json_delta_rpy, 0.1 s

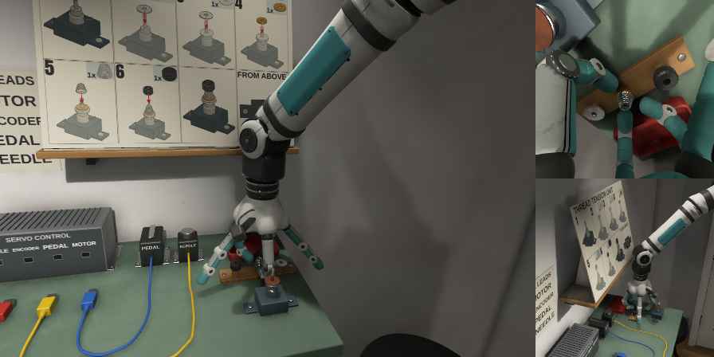R 414 516 19, 0 0 -100, 91 42 0, 33, tips 0 -25 133, 110 -36 131, 14 20 133, -14 20 132, -110 -36 132. Camera -93 435 368, 94 13 -31, 16 -99 5

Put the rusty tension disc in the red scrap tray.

{"arm": {"position": {"x": 0.0, "y": 0.0, "z": 6.0}, "middle": {"middle_x": 0.0, "middle_y": -0.2, "middle_z": -1.0}}}
